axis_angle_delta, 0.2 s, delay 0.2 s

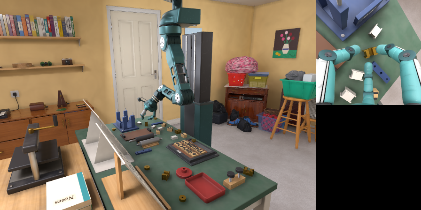R 180 -197 82, 17 -53 -83, -92 -40 6, 37, tips 0 -27 153, 24 14 153, -23 14 153. Base. Camera 695 1041 526, -43 -86 -26, -89 45 -3

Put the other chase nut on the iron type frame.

position: 4.1 3.3 0.3; rotation: -0.31 0.07 0.95 29.8; gripper: 3.7; thumb: 0.0 0.0 0.0; index: 0.0 0.0 0.0; middle: 0.0 0.0 0.0
base: 0.0 0.0 0.0
